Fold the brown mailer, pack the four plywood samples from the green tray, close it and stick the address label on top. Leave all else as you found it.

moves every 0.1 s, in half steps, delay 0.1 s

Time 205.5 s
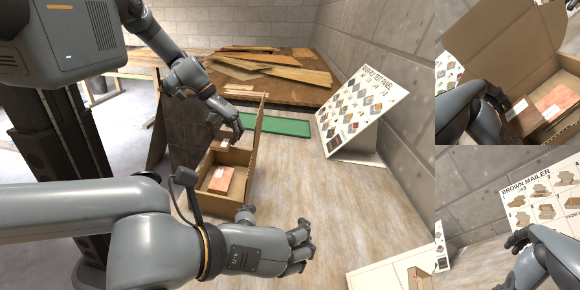C532 R525575312542547577588500452070t517504624i528590625m506590625r484590621e396531282 L505584394500600500404500530051t516491623i526423624m506423625r486458556e460546489

L491506416e523524419
L493504439e516512442
L497502471
L499500493
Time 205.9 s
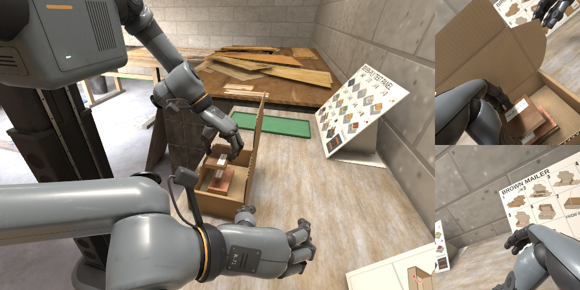C532 R525575312542547577588500452070t517504624i528590625m506590625r484590621e396531282 L503585375500600501404500529051t516491623i526423624m506423625r486458556e466552471

L499498502
hold
hold
hold
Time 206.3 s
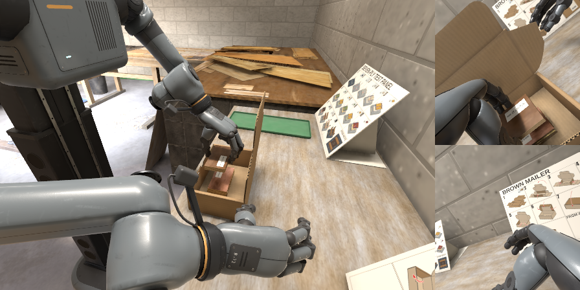C532 R525575312542547577588500452070t517504624i528590625m506590625r484590621e396531282 L503585374500600500404500529051t516491623i526423624m506423625r486458556e466552470

hold
hold
hold
L507544499
L510586498499500497500
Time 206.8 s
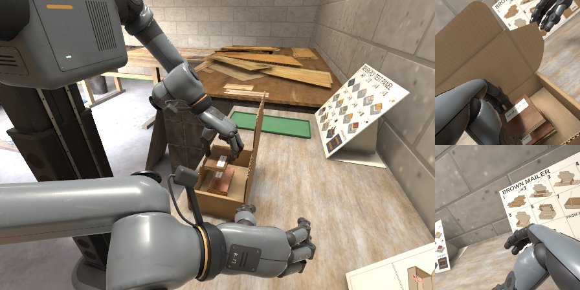C532 R525575312542547577588500452070t517504624i528590625m506590625r484590621e396531282 L503585374500600500404500529051t516491623i526423624m506423625r486458556e466552470

L507578499
L502550501
L499530502
L498518499
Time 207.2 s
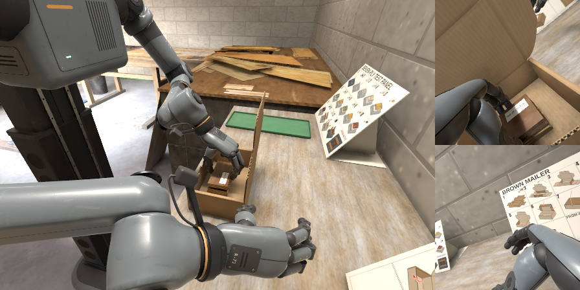C532 R525575312542547577588500452070t517504624i528590625m506590625r484590621e396531282 L505600374501600500404501529051t516491623i526423624m506423625r486458556e463554470

hold
L500504500t503484499i500506500m500507498
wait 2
L499516502t502481498i500508499m500508498e502498501
R501500507 L500526500t503471495i499512498m500513496r500500501
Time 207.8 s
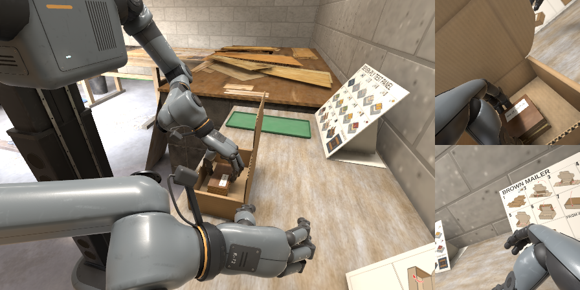C532 R525575312542547577588500452070t517504624i528590625m506590625r484590621e396531282 L505602374501600500404501529051t516491623i526423625m506423625r486458556e462554470

R508500544 L500522500t503468495i499514498m500514496
R507500577500498500500 L499516502t503467494i499515498m500515496
R482500564500496500500 Lr500499499
R454502537500494500500 Li499514497
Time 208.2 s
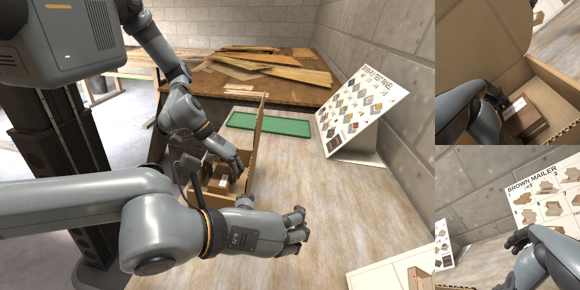C532 R525575321542547578588500453070t517504624i528590625m506590625r484590621e395539288 L505604374502600499404502529050t516490623i526423625m506424624r487458557e462554470

R451504529500492500500
R462504534500490500500
R477502540502488501500t500497499
R489500547502486501500t501495499
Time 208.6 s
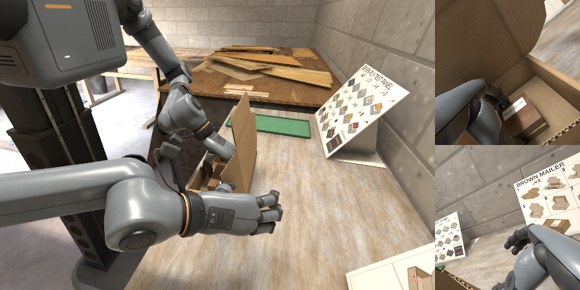C532 R516575329537548580591499458066t516507624i528590625m506590625r484590621e388539288 L505604373502600499404502529050t516490623i526423625m506424624r486457556e462554470

R502496553500482500500t501493499
R512494555500480500500t502493500
R521492554t502493500
R529494549500496500500t502496500
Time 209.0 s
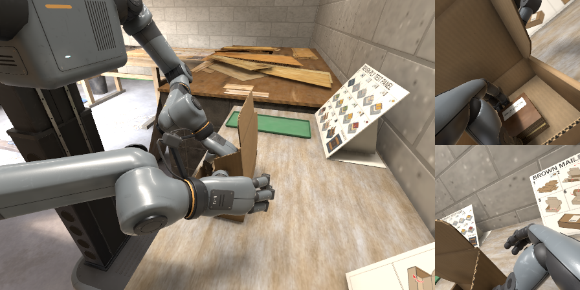C532 R514575338528547583595499468068t516505623i528590625m506590625r484590621e393536285 L505604374502600499404502529050t516490623i526423625m506424624r486457556e462554470

R545494543
R557496535t502500500
R564500522t502502500
R556504512
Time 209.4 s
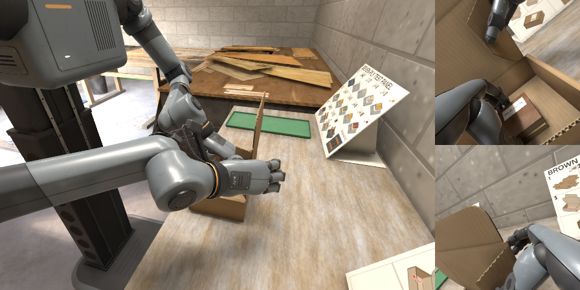C532 R523573349525547585596499472074t517499623i528590625m506590625r484590621e402543291 L505604374502600499404502529050t516490623i526423625m506424624r486457556e462554470

R493502495t501504501
R433498474
R421502450t500504501
R438506435
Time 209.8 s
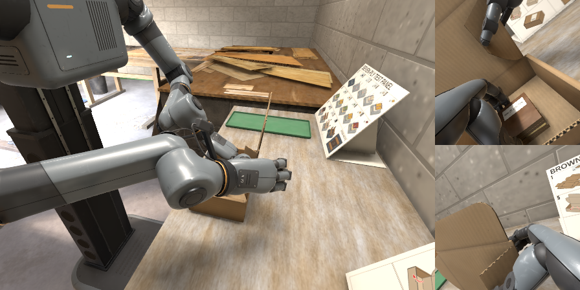C532 R525574350525547585596500472073t518501623i528590625m506590625r484590621e401543291 L505604374501600499404501529050t516490623i526424624m506424624r486457556e462554470

R452508433t499502500e472406437 L501514503
R459508437501500503500t499500500e482406445
R475502461
hold
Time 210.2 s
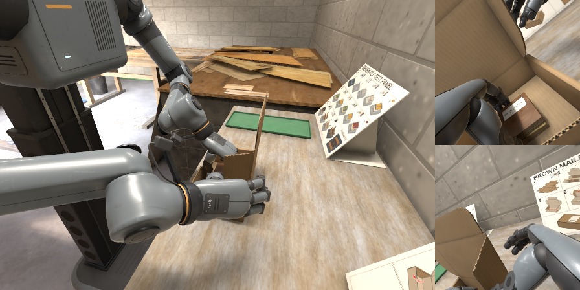C532 R511574335526547584596499471069t518504624i528590625m506590625r484590621e392526279 L505604374502600499404502529050t516490623i526423624m506424624r486457556e462554470

hold
hold
hold
hold
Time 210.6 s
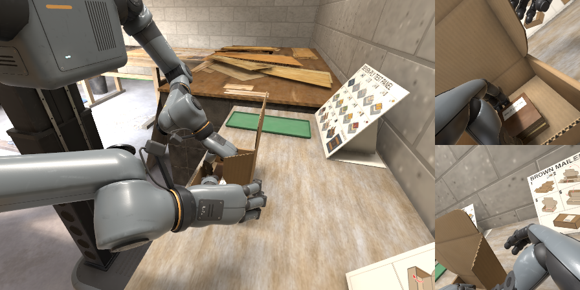C532 R509574333525547585596500471070t517503624i528590625m506590625r484590621e392524278 L505604374502600499404502529050t516490623i526423624m506424624r486457556e462554470

R503502499
hold
R503502499
hold
hold
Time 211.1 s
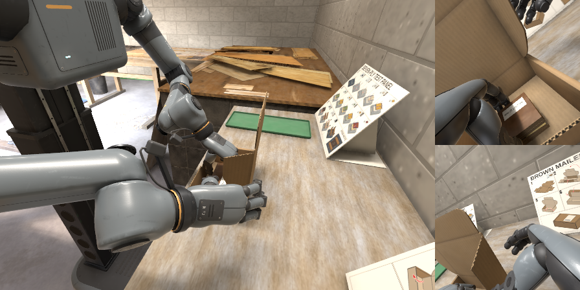C532 R509575333525547585596500471070t517503624i528590625m506590625r484590621e392524278 L505604374502600499404502529050t516490623i526423624m506424624r486457556e462554470

R480502502490500502500t499501500i500497500m500497500r500498500e477502503 L500510504t503476497i499511499m500511498
R458504507482500506500t499507500i499492500m500492500r501492500 L498504504t501492500i500504500m500504500
R447502508480500507500t500510500i499488500m500488500r501489500 L498500504t500501500i500499500m500499500
R437502511475500507500t500510500i499488500m500488500r501489500 L499498502t500501500i500499500m500499500
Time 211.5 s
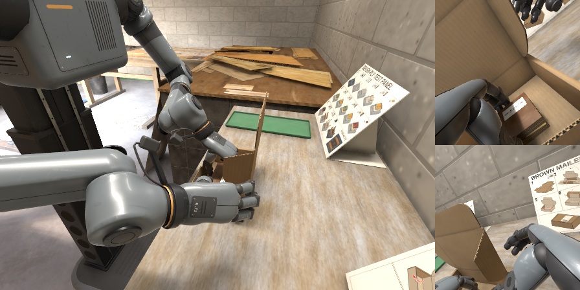C532 R505575333524553581596500472066t517505624i527587625m506587625r484588621e386525279 L505604374501600500404501529050t516490623i526423625m506423625r486457556e462554470

R427504513469500507500t500509500i499488500m500488500r501488500 L501496503t500501500i500498500m500498500
R421506517466500508500t500509500i499488500m500488500r501488500 L500484500t500502500i500498500m500498500
R422506522466498508500t500509500i499488500m500488500r501487500 L497468501i500497500m500498500
R438508539466498510500t500510500i499494500m500494500r501494499 L489442506t500502500
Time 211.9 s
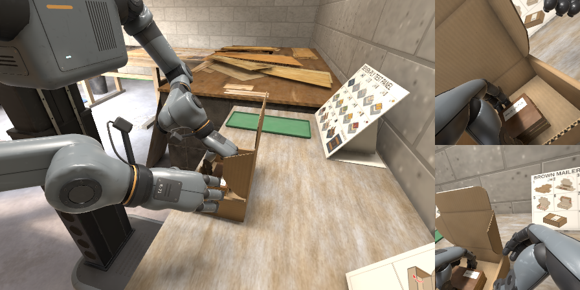C532 R489577335521571567596500471039t517517624i526572625m506572625r485573621e370529286 L504602374501600500404501529055t516493623i527421625m506421625r486457556e462554470

R463512563466500510500t500505500m500499500r500496499 L476422516t500499500i500498500m500497500r500501502e506490516
R491512579466500510500t501509498i499494499m500496499 L476428542t501497500i500498500r500502506e502486538
R515510584466498510500t500503500i500498500m500498500 L487446573r500503507e488480564
R528510583468498510500t500505499i500497499m500498499 L500468593490498502500t501497500r500502507e466468598
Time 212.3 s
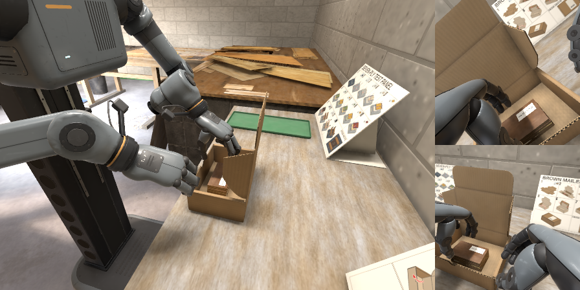C532 R480580346515588546596499471023t517526624i525565625m506566625r486565621e366540296 L500587378502600499404502529058t516493623i527418625m506418625r487458558e463552475

R535510582468500510500t501512497i500494498m500497499 L512482602474494506500r500501505e440452624
R541512580466500510500t499500500i500501500m500501500 L517488605466494508500e427434630
R545512575466498510500t500499501m500501501 L522488604467494506500t500499500r500500502e425416618
R551512569466498510500 L530490601465494505500
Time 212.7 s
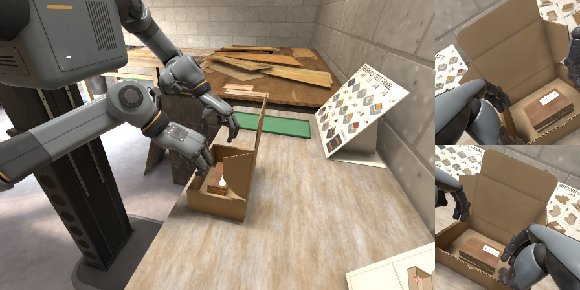C532 R487582364508597522596499471010t517535622i525559623m506562624r486565621e389555306 L502582399498599483403502525056t517490623i527417625m506417625r487460565e451542500

R554514563468500509500 L535492599465494507500
R546526541478500506500 L542492593466494508500
R537540511 L551492586467494506500
R529550493 L567492552465494505500
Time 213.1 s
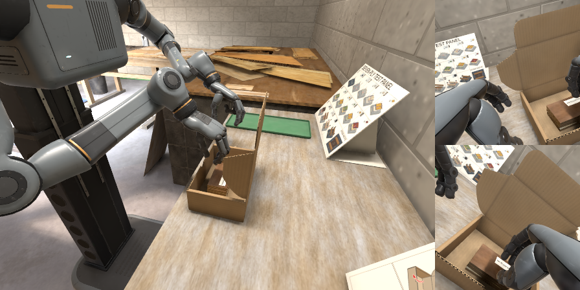C532 R497585376502600501596498472017t517530624i525563624m506564625r486565621e413560320 L508580418495592461402503521056t517490623i527417625m506417625r487460566e437520519

R527552487e507496494 L587492510465494507500
R519552491 L599494485465494507500
R509548495 L600498474465494505500
R500532500 L595500470465494505500
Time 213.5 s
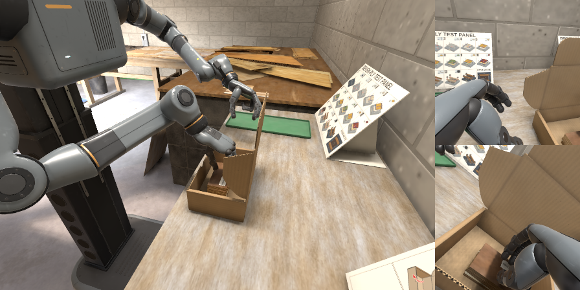C532 R504597375501600499596499472018t517530624i525563624m506564625r486565621e414560320 L528577425492576435401503515056t517490623i527417625m506417625r487460566e444515519

L592502467466494508500
L597504464466494508500
L598504463469494507500t500501500i500498500m500498500e600476446
Rt502497500 L555502445481496505500t500507500i501493500m500492500e548524457
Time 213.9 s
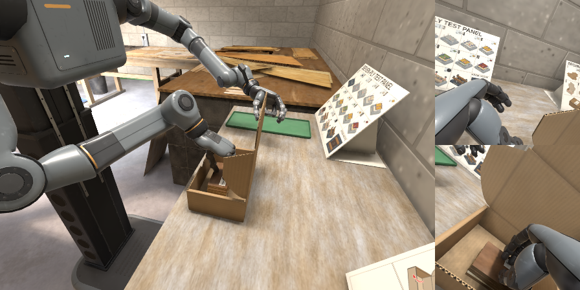C532 R504598375502600500596498472016t516532623i525563624m506564625r486565621e414560320 L548576418492555417401501510056t517490623i527417625m506417625r487460566e464514510

R500522496 L495504422m500493500e479592472
Rt503499500 L455504447500502500500e448588496
Rt503498501 L441500491500504500500t500502500
Rt502502501i500499500m500499500 L443500502500508500500
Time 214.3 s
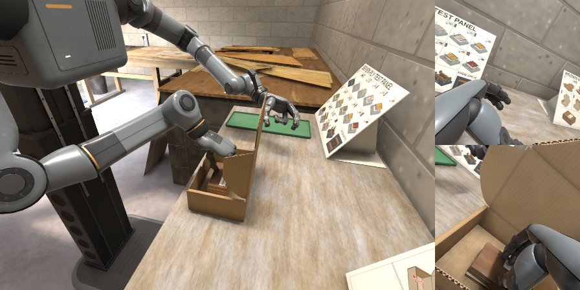C532 R504598375502600500596498472018t516529623i525564624m506564625r486565621e414560320 L551576406492547412400500509069t517496624i527411625m506411625r487460566e466524504

Rt501506499i500496499m500498499 L451504493500510500500
Rt502509498i500494498m500497499 L456504480500512500500
Rt501499501i500502500m500501500 L462500467499514502500t501503500
L471498455499516502500t501505500
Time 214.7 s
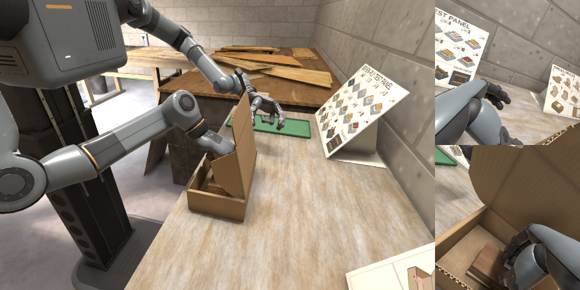C532 R504599375501600500596499472013t515531622i525560624m506562624r486565621e414560320 L539576405487547413401501516066t516493624i527410625m506410625r487460566e461523508

Rt502497502 L479498450500518500500
Rt502497502 L492498466500512500500t502506500
Rt503497501 Lt502506500
Rt503498501 Lt502504499
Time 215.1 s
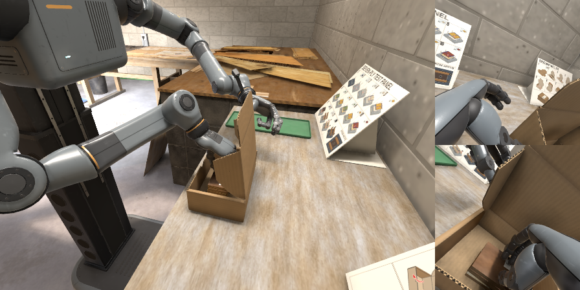C532 R504598375502600500596499472018t515530623i525564624m506564624r486565621e414560320 L534575397477547415404501526069t516496624i527410625m506410625r487460566e468517506

hold
R503500499500500500500
Lt502500500
hold
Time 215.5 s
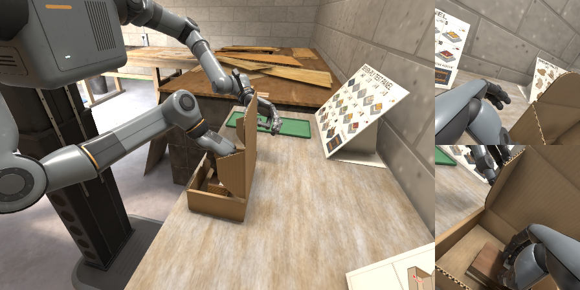C532 R504598375501600500596499472018t517530624i525564624m506564624r486565621e414560320 L533575397477547415404501527073t517500623i527410625m506410625r487460566e469516506

R497502501t499500500 Lt501498501
hold
R498510499 L499500497t500498501
R497522497 L497500492500502500500t500498500
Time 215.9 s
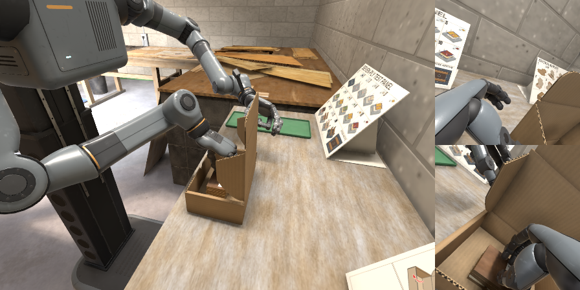C532 R504598375501600500596499472018t517529624i525564624m506564624r486565621e414560320 L534575397477547415404500527071t518498624i527410625m506410625r487460566e469516506

R495528496 L496498479500504500500t500498500
R496530494 L497496460
L508496445
L525498441
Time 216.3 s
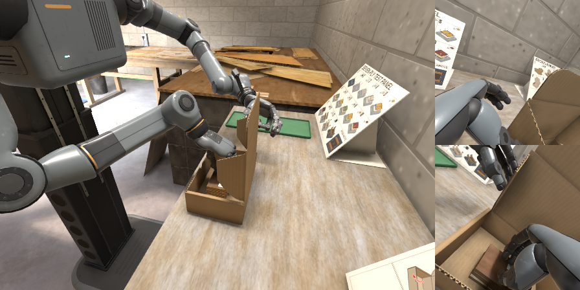C532 R504598375502600501596498472017t517531623i525564624m506564624r486565621e414560320 L532574393475547415404501529069t516496624i527410625m506410625r487460566e469519504

L540500441
L548506446
Rt501497501 L530506475
Rt501496501 L482500527t501498500
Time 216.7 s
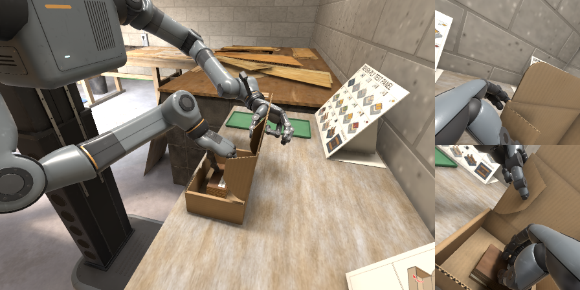C532 R504598375502600501596499472016t517531623i525564624m506564624r486565621e414560320 L538574381475547415404500529071t517498623i527410625m506410625r487460566e474527495

R498528495496502500500 L457498571t501497500
L471504585
L491508585t500499500
L500510582
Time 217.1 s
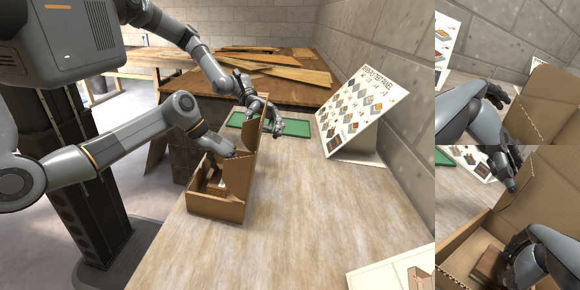C532 R504598375502600501596498472017t518531623i525564624m506564624r486565621e414560320 L533573390475547415404501528069t518496623i527410625m506410625r487460566e469520504

Rt500495502 L503506566t499501500
L501502533
hold
Rt500495502
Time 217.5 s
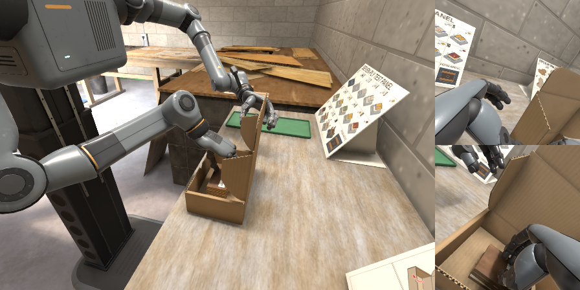C532 R504598375502600501596498472017t517531623i525564624m506564624r486565621e414560320 L532574406476547415404501528069t517496623i527410625m506410625r487460566e471505508

hold
Rt500494502
L504504500
L507506499
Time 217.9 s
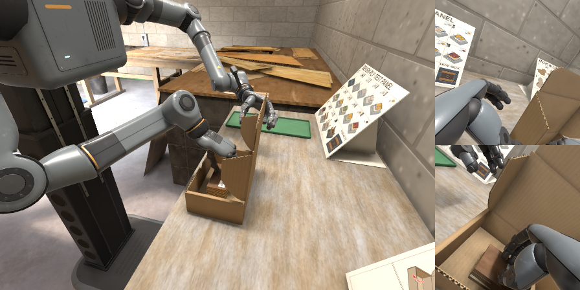C532 R504598375502600501596498472017t517531624i525564624m506564624r486565621e414560320 L532574406475547415404501528069t517496623i527410625m506410625r487460566e471505508

L508506497
Rt500493501
hold
hold
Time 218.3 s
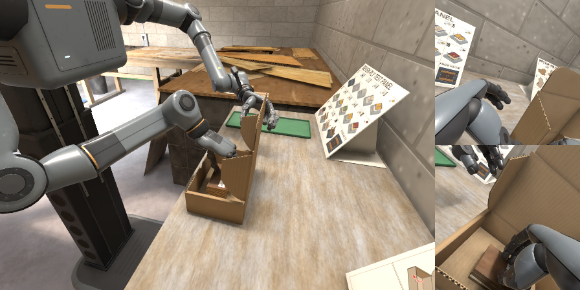C532 R504598375502600501596498472018t517530623i525564624m506564624r486565621e414560320 L532575405475547415404501528069t517496623i527410625m506410625r487460566e471505508

hold
Lt506497501i500496499m500499500
Rt500493502 Lt533480499i502481496m500489500r500501508
Lt553454487i503470490m500471499r500489536
Lt551431468i504459479m500450487r496445552
Lt518422454i504465477m500450478r492403528
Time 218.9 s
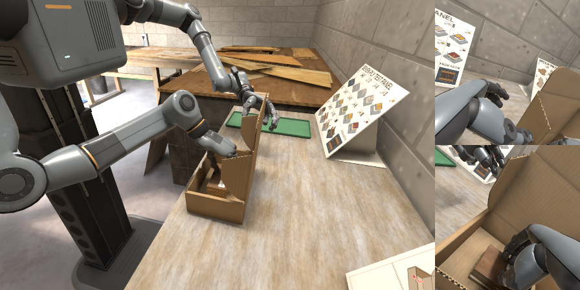C532 R504598375502600501596498472018t517530623i525564624m506564624r486565621e414560320 L532575406475547415404501528067t547480623i529394621m506399625r487461577e471505508

Lt489439461m500471483r491405495
Lt480465478i501490490m500489491
Rt499493502 Lm500494494
Lt494496498
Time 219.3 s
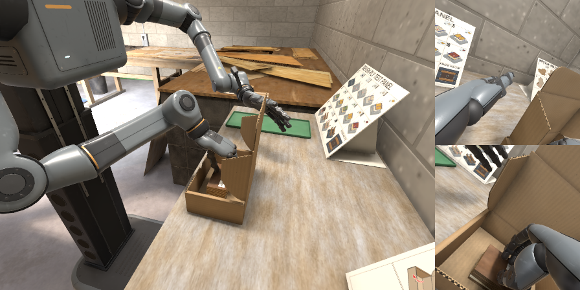C532 R504598375502600501596498472018t517530624i525564624m506564624r486565621e414560320 L532575405475547415404501528029t564401576i533359599m506353607r479360602e471505508

R490510492 L506476502504504495500t497498499
R482482486497502501500t499492501 L506434507510508487500t499499499i500499499
R472454489t498485500i501506500m500506500r500505500 L506406511512512481500
R461438499t500488499i501511500m500512500r499511500e489496489 L502398512513514479500
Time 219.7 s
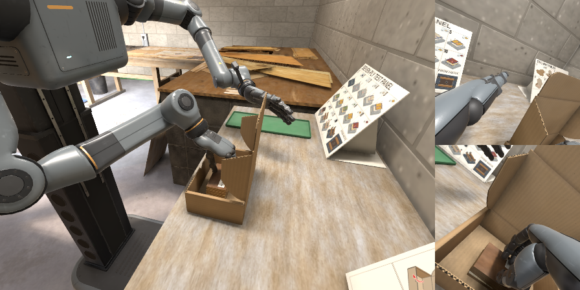C532 R503597374501600500596499471022t517526625i525564624m506564624r486565621e412560319 L533568407475551418405504531028t559397574i533358597m506348602r478356597e470500509

R453446493508502497500t501489498i501516500m500515500r499515501 L499398513514514478500
R452460476519504495500t501488499i502517500m500516500r499516501 L502402512513512479500
R451474456528504494500t500489499i501515500m500515500r499514500 L495430491513514479500
R454484444531504493500i501509500m500510500r499510500 L480470459514516476500
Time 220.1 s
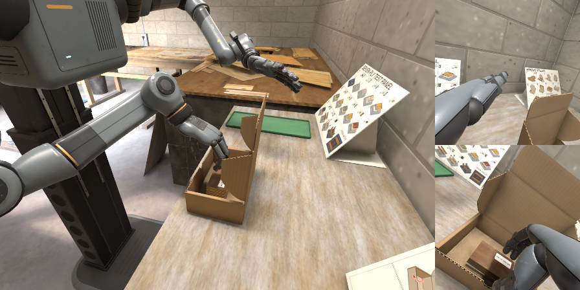C532 R493585372504600507595499470051t517512624i527580624m506579625r485579621e404560315 L534546410477563426410516541028t559397574i533357596m506347602r478356597e467482511

R459492437531506493500t500496500 L473496441515516474500
R465496433532506491500r500502500 L470504436515516474500
R471500434532504491500e403444453 L471504438516516472500
R476506432529504493500e417440459 L473504441516516472500
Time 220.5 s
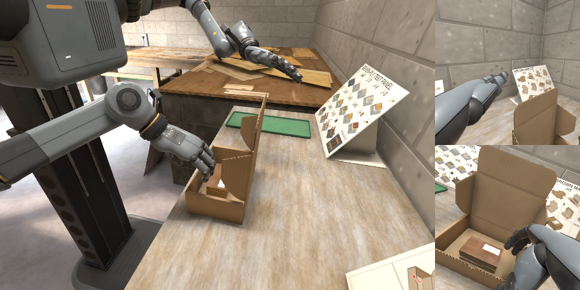C532 R484583359510595530594501466068t517504623i527588624m506589625r484589621e381553304 L529543399482575437420526554028t559397574i533357596m506347602r478356597e469483510

R491510429529506493500e435446469 L474506444517516475500
R505516431531506493500 L474512448514514476500
R527522446532506491500 L475516451514514478500
R548526468530506491500 L476518453514514478500
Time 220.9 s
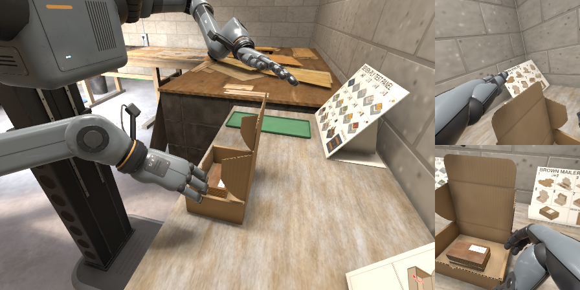C532 R482584344516584551593504463068t517504624i527588624m506589625r484589621e367541296 L523545387492585448434534567028t559397574i533357596m506347602r478356597e475489506

R543522485522504494500 L476518453514514478500
R522510494 L475520455514512478500
L467528471509510484500
L451542497503504493500
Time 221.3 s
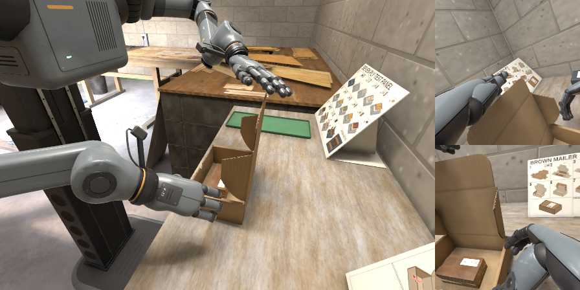C532 R490588340522574563592506462068t517504624i527589624m506589625r484589621e370541295 L518549376502591459447536577028t559397574i533357596m506347602r478356597e482495500

L434548518499500491500e466558525
L422540526494500482500e443570537
L432534522490500476500e436576534
L460534512491500475500e441574521
